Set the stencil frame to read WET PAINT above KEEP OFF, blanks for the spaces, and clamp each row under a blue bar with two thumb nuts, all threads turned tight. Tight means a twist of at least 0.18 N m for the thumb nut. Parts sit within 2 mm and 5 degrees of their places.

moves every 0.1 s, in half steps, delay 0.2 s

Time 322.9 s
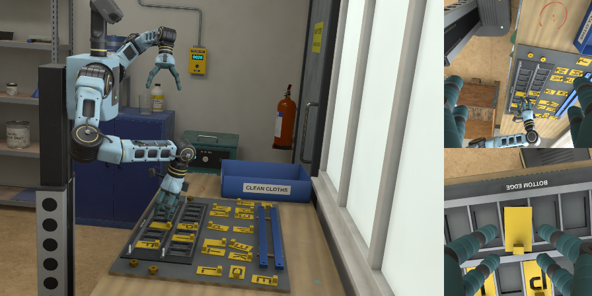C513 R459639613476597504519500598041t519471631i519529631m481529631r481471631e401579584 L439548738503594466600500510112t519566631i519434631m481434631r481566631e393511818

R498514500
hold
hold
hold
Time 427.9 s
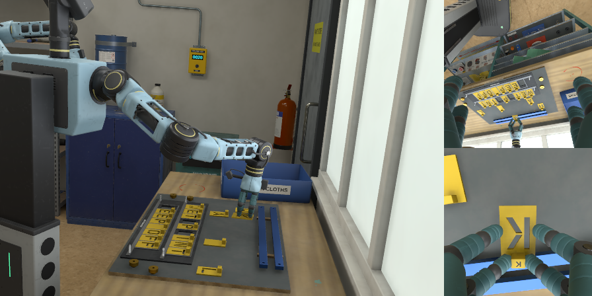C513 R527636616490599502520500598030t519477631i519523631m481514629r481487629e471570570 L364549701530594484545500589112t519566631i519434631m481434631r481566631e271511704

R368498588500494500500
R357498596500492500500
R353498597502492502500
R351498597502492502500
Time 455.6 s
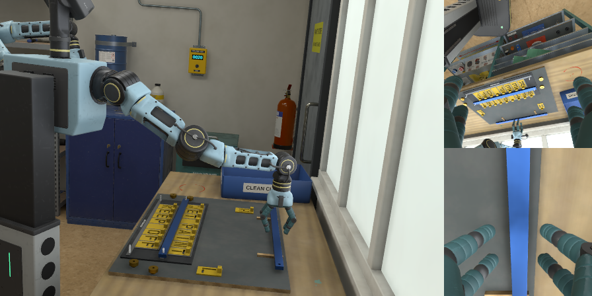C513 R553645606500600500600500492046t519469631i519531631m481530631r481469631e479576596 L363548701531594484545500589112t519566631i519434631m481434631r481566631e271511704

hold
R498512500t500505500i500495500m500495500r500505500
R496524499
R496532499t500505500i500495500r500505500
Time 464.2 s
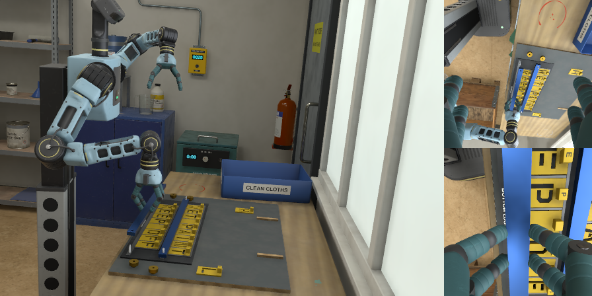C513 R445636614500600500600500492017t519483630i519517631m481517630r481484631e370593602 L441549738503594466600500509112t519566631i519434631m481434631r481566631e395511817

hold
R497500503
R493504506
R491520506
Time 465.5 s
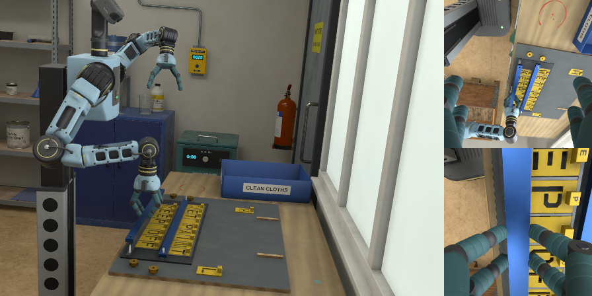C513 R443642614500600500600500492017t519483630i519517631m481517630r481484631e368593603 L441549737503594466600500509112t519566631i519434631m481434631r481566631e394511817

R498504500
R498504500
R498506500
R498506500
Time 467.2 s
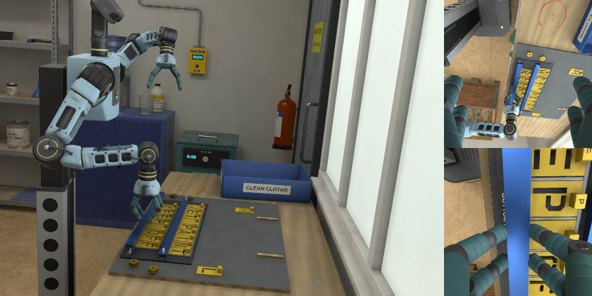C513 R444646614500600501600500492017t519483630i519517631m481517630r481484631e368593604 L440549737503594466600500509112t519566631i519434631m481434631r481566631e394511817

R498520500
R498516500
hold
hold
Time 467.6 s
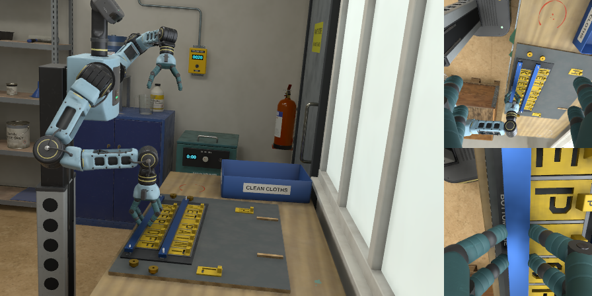C513 R443650614500600501600500491017t519483630i519517631m481517630r481484631e367593604 L440549737503594466600500509112t519566631i519434631m481434631r481566631e394511817

hold
R498502500t500516494i500472486m500474487r500527486
R498500500t500505498i500490496m500490496r500510496
Rt500499500i500501500m500501500r500499500
R499494496498498500500t500497500i500503500m500503500r500497500
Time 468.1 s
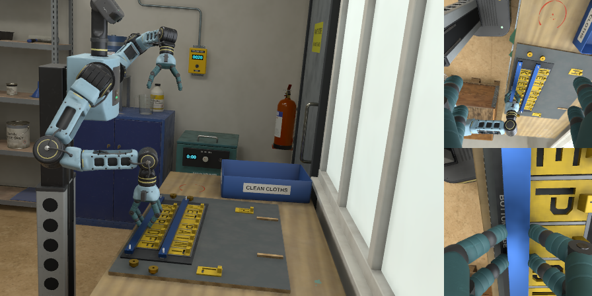C513 R443651614500600501600500491017t519483631i519517631m481517630r481483631e367593604 L440549737503594466600500509112t519566631i519434631m481434631r481566631e394511817

R504470481498488500500t500496500i500505500m500505500r500496500
R512448459498476500500t500487500i500515500m500514500r500487500
R520444424498454500500t500487500i500512500m500511501r500486500
R528456392496436499500t500493500i500508500m500507500r500491500
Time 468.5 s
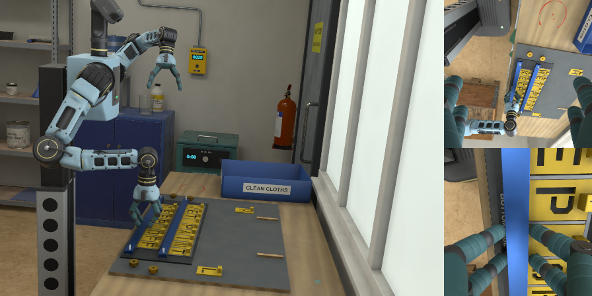C513 R444650614500600501600500493024t519479631i519520631m481520631r481479631e368593604 L440549737503594466600500509112t519566631i519434631m481434631r481566631e394511817

R533472370496422499500r500497500
R537484359494416499500m500501500r500501500
R540492354493412497500r500501500
R540496354495412495500
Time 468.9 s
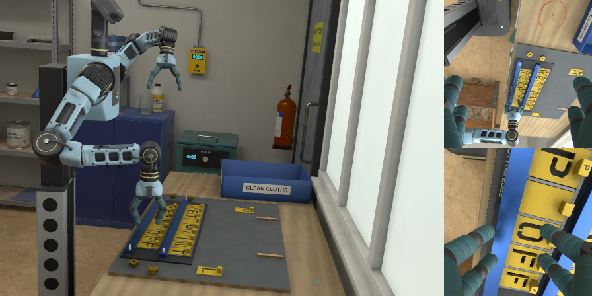C513 R448642599500600499597500524046t519468631i519531631m481530631r481468631e371587594 L440549737503594466600500509112t519566631i519434631m481434631r481566631e394511817

R540496354495412495500
R538496355495412495500
R538498355495412495500
R538498355494412493500
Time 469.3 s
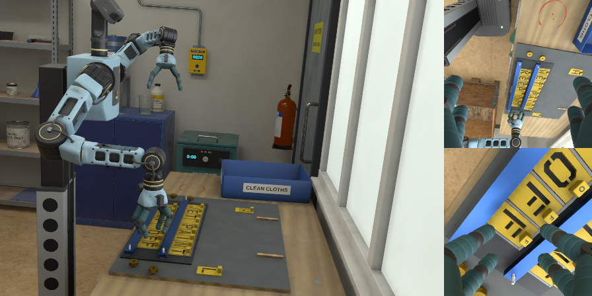C513 R455642576503600498575499567046t519469631i519531631m481531631r481469631e378578583 L440549737503594466600500509112t519566631i519434631m481434631r481566631e394511817

R536500361494416493500
R532504372497424495500
R523518405497444495500
R511530438495464497500
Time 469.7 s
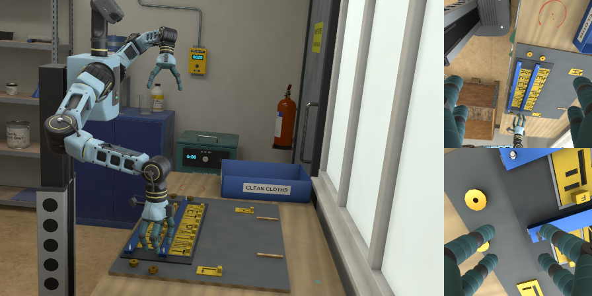C513 R462642552507600499534499594046t519469631i519531631m481531631r481469631e387571577 L440548737503594466600500510112t519566631i519434631m481434631r481566631e394511817

R504528471
hold
hold
hold
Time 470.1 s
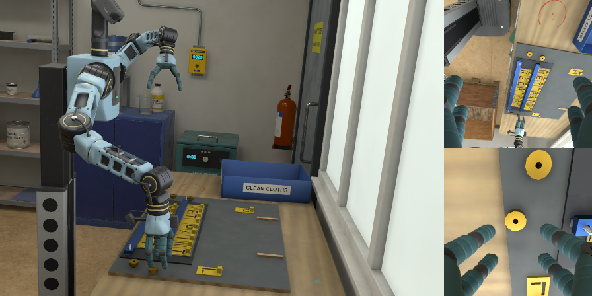C513 R465645540509600500509499600046t519469631i519531631m481531631r481469631e396569577 L441548737503594466600500509112t519566631i519434631m481434631r481566631e394511817

hold
hold
hold
R498514502500498500500t500505500i500495500m500495500r500505500
R499526504502496500500
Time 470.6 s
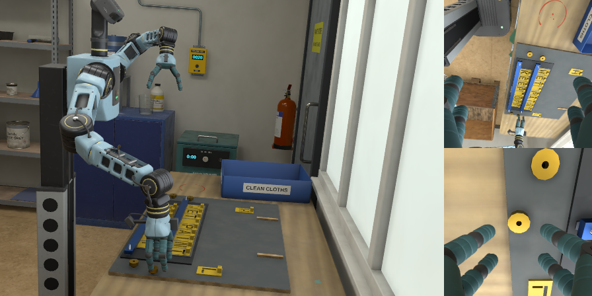C513 R465646539509600499508500600046t519469631i519531631m481531631r481469631e397570577 L440548737503594466600500509112t519566631i519434631m481434631r481566631e394511817

R499532504t500505500i500495500m500495500r500505500
R499530504500496500500i500496499r500504499
R498520502t500508498i500486497m500487497r500513497
Rt500503499i500495499m500495499r500505499
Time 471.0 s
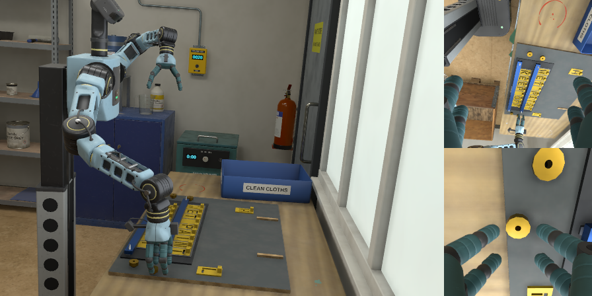C513 R465650540509600500507499600036t519474631i519526631m481526631r481473631e398571578 L440548737503594466600500509112t519566631i519434631m481434631r481566631e394511817

Rt500508498i500489497m500488497r500511497
Rt500498501i500505501m500505501r500495501
Ri500506502
Rt500496502i500507502m500507502r500493502
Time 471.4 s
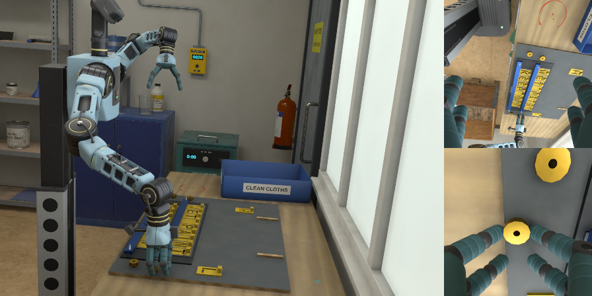C513 R465652540508600500506500600022t519480630i519518629m481517629r481483629e399573579 L440548737503594466600500509112t519566631i519434631m481434631r481566631e394511817

Rt500498501i500502501m500497501r500502501
R496498501500500498500m500496501
Rt500501500m500495500
Rm500495500r500504500
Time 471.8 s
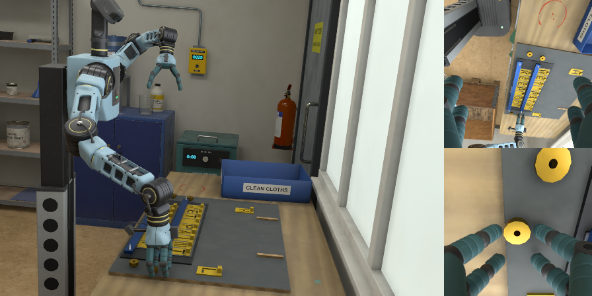C513 R465652540508600500506500600032t519476631i519524631m481521631r481478631e399573579 L440548737503594466600500509112t519566631i519434631m481434631r481566631e394511817

Rr500504500
Rt500510497i500485496m500487495r500513496
Rt500519492i500471488m500475487r500525488
Rt500525489i500464481m500468480r500532481
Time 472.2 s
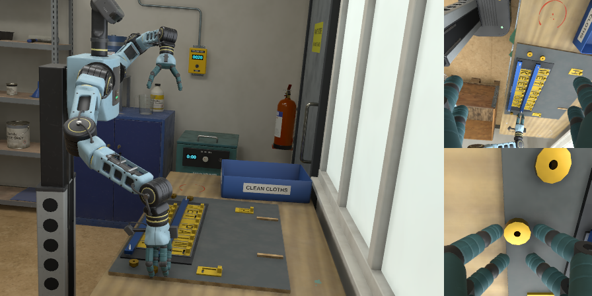C513 R465652540509600500506500600030t519477631i519523631m481516631r481483631e399573579 L440548737503594466600500509112t519566631i519434631m481434631r481566631e394511817

R499492504t500520491i500470484m500479487r500521487
R505466522500498500500t500519493m500481489r500519489
R512440545500494500500t500518493i500471485m500482490r500518490
R526430582500488500500t500517493i500472486m500483490r500517490
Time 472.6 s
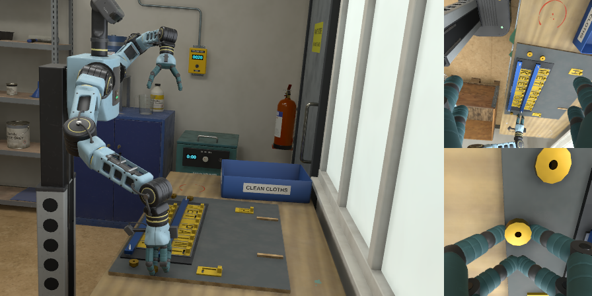C513 R465652540509600500506500600018t519483629i519517630m481504626r481494627e399573579 L440548737503594466600500509112t519566631i519434631m481434631r481566631e394511817

R534440611500482500500t500516494i500473487m500484491r500516491
R535458613502482500500i500474488m500485492r500515492
R526478593502484500500t500515494i500475488m500486492
R515490560t500515495i500476489r500514493
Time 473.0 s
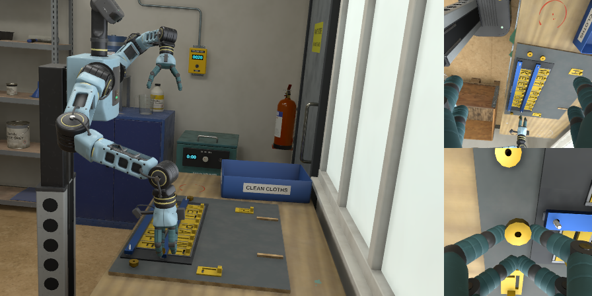C513 R470642552509600499499501600019t519483630i519517630m481504627r481494627e394569576 L440548737503594466600500509112t519566631i519434631m481434631r481566631e394511817

Rt500514495m500487493
Rr500513493
Ri500477490m500488493
Ri500478491m500488494r500512494
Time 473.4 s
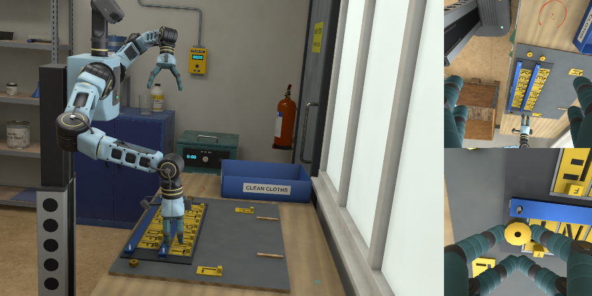C513 R472641562509600500494500600019t519482630i519517630m481505627r481494627e394569576 L441549737503594466600500509112t519566631i519434631m481434631r481566631e394511817

Rt500513495m500489494
R494502501i500479491
R488506501502500502500t500512496r500511495
R484512499
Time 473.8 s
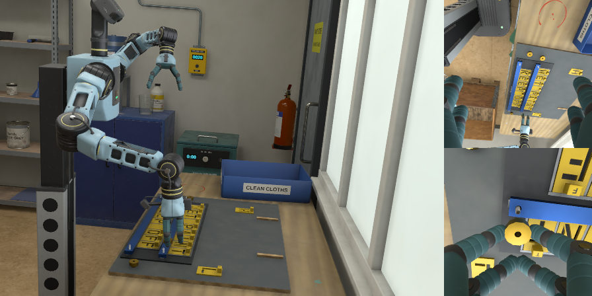C513 R472641562509600501494500600019t519482630i519518630m481505627r481494627e394569576 L440548737503594466600500509112t519566631i519434631m481434631r481566631e394511817

R482514500503500503500
R484512501m500490495
hold
Ri500480492r500510495
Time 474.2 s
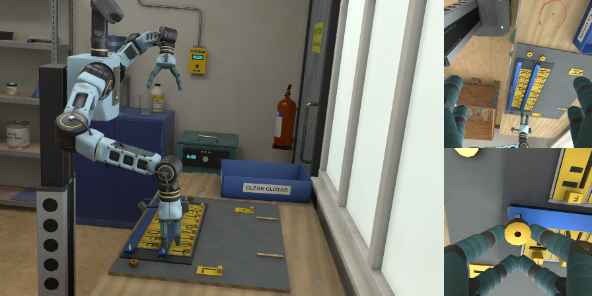C513 R470643562508600502494498600019t519482630i519518630m481505627r481493628e393569577 L440548737503594466600500509112t519566631i519434631m481434631r481566631e394511817

Rt500512496
Rm500490495
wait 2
R498500500
R498502500
R498506502
R498508502
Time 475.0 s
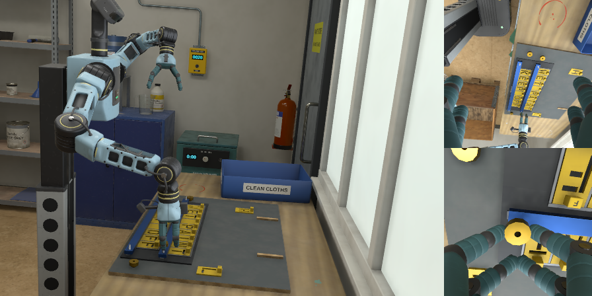C513 R469644562507600502494498600019t519482630i519518630m481505627r481494628e393570577 L440548737503594466600500509112t519566631i519434631m481434631r481566631e394511817

R498510502
R496510501
R496510501
R496510501
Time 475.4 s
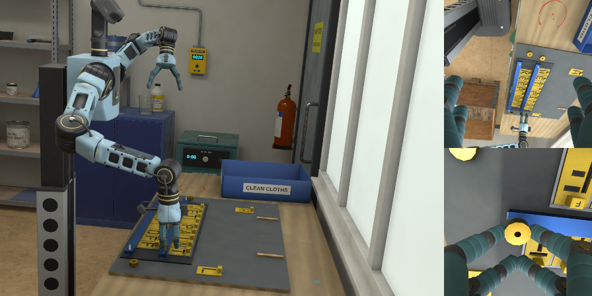C513 R470645562508600502494498600019t519482630i519518630m481505627r481494628e393570577 L440548737503594466600500509112t519566631i519434631m481434631r481566631e394511817

hold
hold
hold
Rt500511496i500481492m500491495r500509495
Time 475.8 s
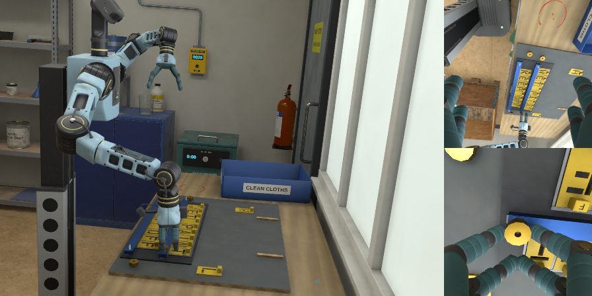C513 R469647562507600502494498600019t519482630i519518630m481505627r481494628e393571577 L440548737503594466600500509112t519566631i519434631m481434631r481566631e394511817

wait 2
R498500500500514500500
R499500496500530500500
R498500492500558500500
R496500489500582500500
R493500485500610498500
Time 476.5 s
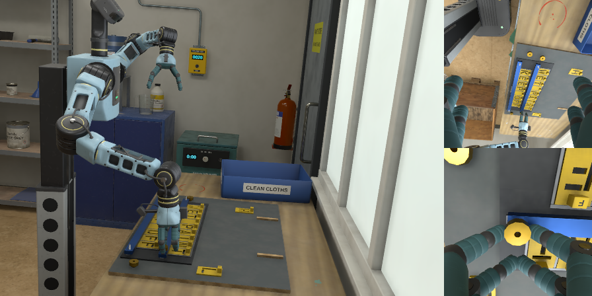C513 R469647561507600502503498600019t518482630i519517630m481505627r481493627e393571577 L440548737503594466600500509112t519566631i519434631m481434631r481566631e394511817

R490500484500630498500
R484502485500644500500
R483502485500648500500
R479500490500650500500
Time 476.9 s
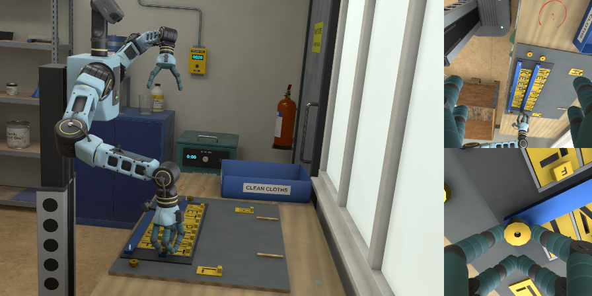C513 R468647559507600497559498581019t518482630i519517630m481505627r481493627e392574579 L440548737503594466600500509112t519566631i519434631m481434631r481566631e394511817

R478500494498650500500t500512496i500480492m500490495r500510495
R475500499498652500500
R476500503498652500500
R477500507500652500500
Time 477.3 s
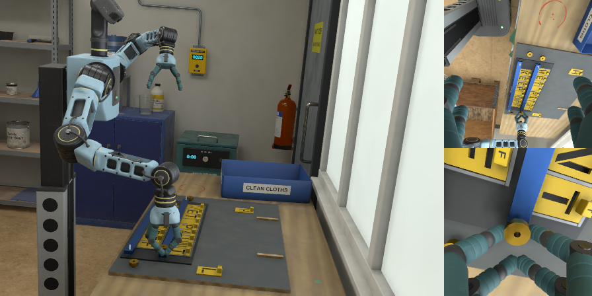C513 R465647557503600493599498511019t518482630i519517630m481505627r481493627e392579582 L440548737503594466600500509112t519566631i519434631m481434631r481566631e394511817

R480502512500650500500
R481502516498650500500
R486500519498650500500
R488500521498652500500
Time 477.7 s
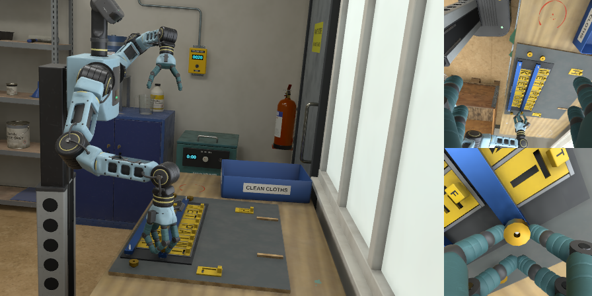C513 R462647558497600494575498433019t518482630i519517630m481505627r481493627e392586588 L440548737503594466600500509112t519566631i519434631m481434631r481566631e394511817

R495500524500652500500
R499502523500652500500
R503502524500650502500
R507500521500650502500
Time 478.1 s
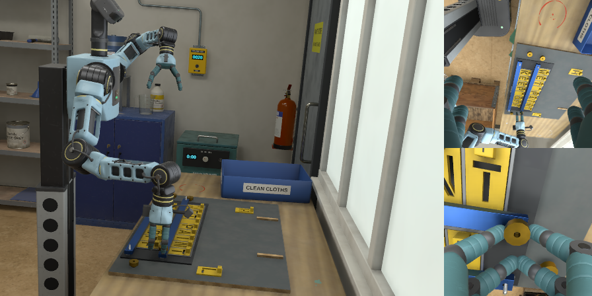C513 R460647561493600498500498400019t518482630i519517630m481505627r481493627e395592595 L440548737503594466600500509112t519566631i519434631m481434631r481566631e394511817

R512500520500650502500
R516500515500652502500
R519500512500650502500
R520502508500650500500
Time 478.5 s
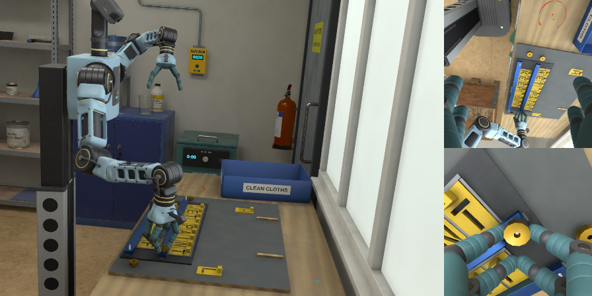C513 R461647565494600505426499433019t518482630i519517630m481505627r481493627e401598604 L440549737503594466600500509112t519566631i519434631m481434631r481566631e394511817

R521502504498648500500
R518500500500636500500e546504541
R516500497500616502500i499481492m500491495r500509495e545500537
R510500498500576502500e534498525
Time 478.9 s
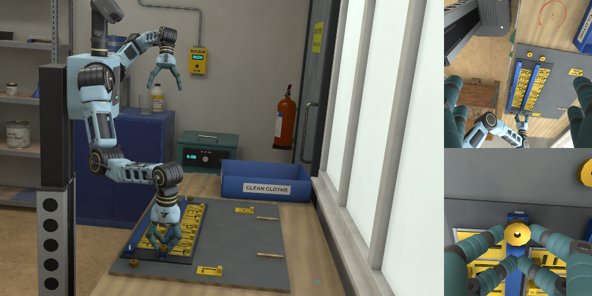C513 R465647566499600508400499509019t518482630i519517630m481505627r481493627e409600613 L440548737503594466600500509112t519566631i519434631m481434631r481566631e394511817

hold
R500500500500516500500
hold
hold
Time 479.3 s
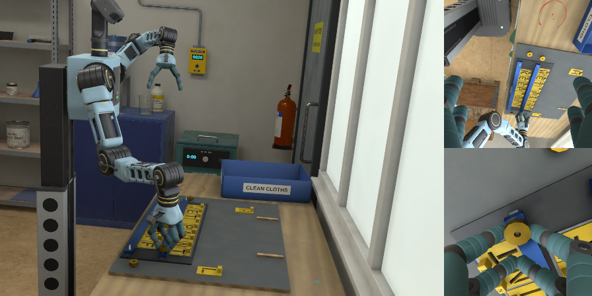C513 R467647566502600508413498549019t518482630i519517630m481505627r481493627e415600618 L440548737503594466600500509112t519566631i519434631m481434631r481566631e394511817

hold
R498500500500494500500t500506498i500490496m500495498r500505498
R496500501500488500500t500499500i500499500m500501500r500500501
R496500501500488500500t500498500i500502500m500502500r500498500
R496500501500488500500t500496500i500504500m500504500r500496500
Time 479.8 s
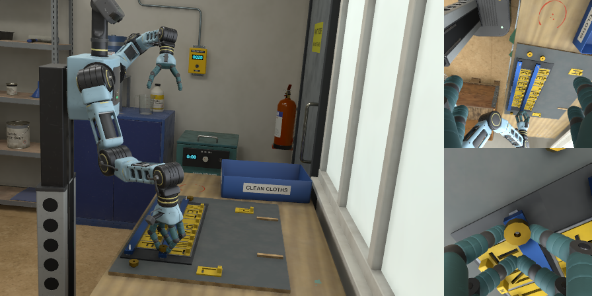C513 R467647565502600508413498550019t518482630i519517630m481505627r481493627e415600618 L440548737503594466600500509112t519566631i519434631m481434631r481566631e394511817

R497498503500474500500t500493500i500508500m500513501r500488501
R493496504500450500500t500492500m500515502r500486502
R486492503500414500500t500497501m500514503r500488503
R480490502500384498500i500501500m500509502r500492501
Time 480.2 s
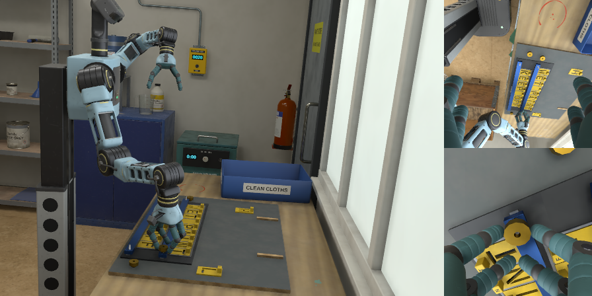C513 R467647566501600508410498543029t518477630i519522631m481510628r481488628e415600618 L440549737503594466600500509112t519566631i519434631m481434631r481566631e394511817

R477492499500364500500r500495501
R476494495500356500500m500503501e448490448
R478498492502352500500e447484444
R479498488502350500500e449480442
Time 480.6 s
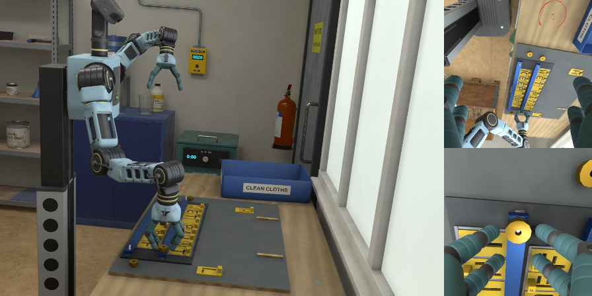C513 R464646566497600507401498488036t518473631i519526631m481524630r481476630e409600613 L440548737503594466600500509112t519566631i519434631m481434631r481566631e394511817

R483500485502350500500m500501500e453476443
R486498483502350500500
R490498480502352500500r500499500
R493498479502352500500
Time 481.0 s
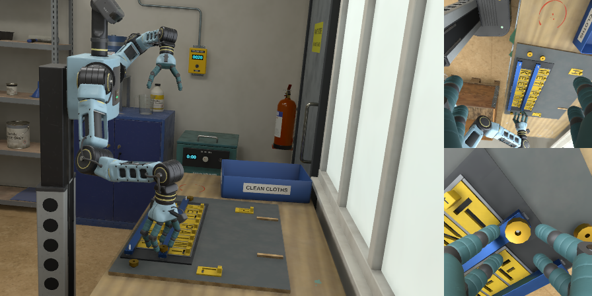C513 R461646564492600502442498418036t518474631i519526631m481525631r481475631e401598604 L440549737503594466600500509112t519566631i519434631m481434631r481566631e394511817

R500500480500352500500
R504500479500350500500
R508498482502350500500
R513498483502350500500
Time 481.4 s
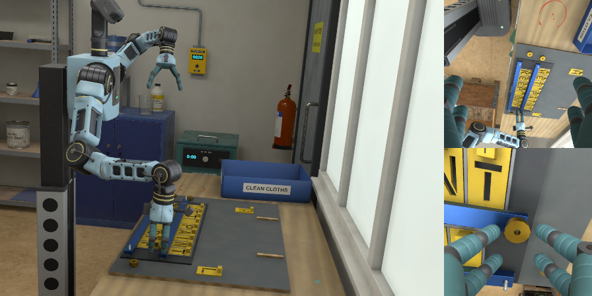C513 R460646560493600496521498402036t518474631i519526631m481526631r481474631e395592595 L440548737503594466600500509112t519566631i519434631m481434631r481566631e394511817

R515498486502350500500
R517498492500350500500
R520498496500350498500
R520498500500350498500
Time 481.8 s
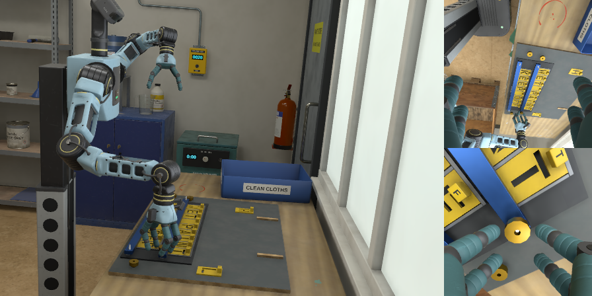C513 R463646557498600492587498451036t518474631i519526631m481526631r481474631e392586588 L440548737503594466600500509112t519566631i519434631m481434631r481566631e394511817

R519498504502352500500
R518498508500352500500
R515498513500350500500
R514498517500350500500
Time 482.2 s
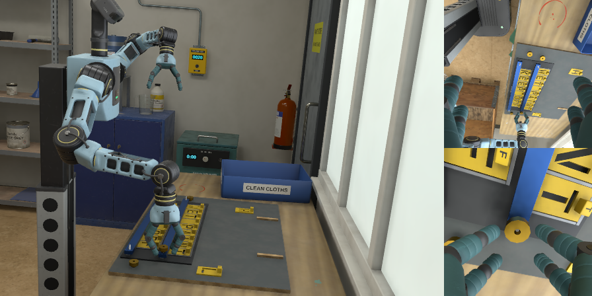C513 R466646557504600493595498532036t518474631i519526631m481526631r481474631e391579583 L440548737503594466600500509112t519566631i519434631m481434631r481566631e394511817

R509498521500350500500
R505498523502350500500
R501498522502350500500
R496498521502350500500
